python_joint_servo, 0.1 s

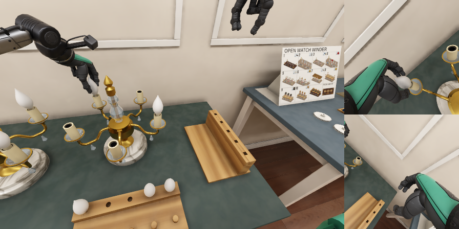R joints 137 62 -92 85 97 -86 13, 536 -329 465, 1 1 -100, 98 20 1, 44, tips 15 17 124, 24 76 125, 6 76 125, -10 40 66, -21 39 60. L joints 106 34 -89 71 77 -65 32, 681 150 249, -3 -1 -100, -99 16 3, 37, tips 16 -21 124, 24 -73 125, 7 -74 125, -10 -41 57, -22 -41 52. Torso joints 219. Base. Head -14 32. Camera 154 -22 518, 73 -21 -65, -24 -97 4
right.servo_j([2.388, 1.089, -1.603, 1.488, 1.698, -1.508, 0.235])
right.gripper.move(0.044)
right.move_thumb(0.015, 0.017, 0.124)
right.move_index(0.024, 0.076, 0.125)
right.move_middle(0.006, 0.076, 0.125)
right.move_ring(-0.010, 0.040, 0.066)
right.move_little(-0.021, 0.039, 0.060)
left.servo_j([1.844, 0.594, -1.550, 1.248, 1.344, -1.138, 0.551])
left.gripper.move(0.037)
left.move_thumb(0.016, -0.021, 0.124)
left.move_index(0.024, -0.073, 0.125)
left.move_middle(0.007, -0.074, 0.125)
left.move_ring(-0.010, -0.041, 0.057)
left.move_little(-0.022, -0.041, 0.052)
torso.move(0.219)
base.move(0.000, 0.000, 0.000)
head.move(-0.250, 0.556)

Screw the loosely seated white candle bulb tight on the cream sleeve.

right.move_index(0.023, 0.077, 0.125)
left.servo_j([1.907, 0.487, -1.650, 1.232, 1.174, -1.341, 1.118])
left.gripper.move(0.040)
left.move_thumb(0.016, -0.019, 0.124)
left.move_index(0.024, -0.074, 0.125)
left.move_ring(-0.010, -0.040, 0.060)
left.move_little(-0.021, -0.040, 0.056)
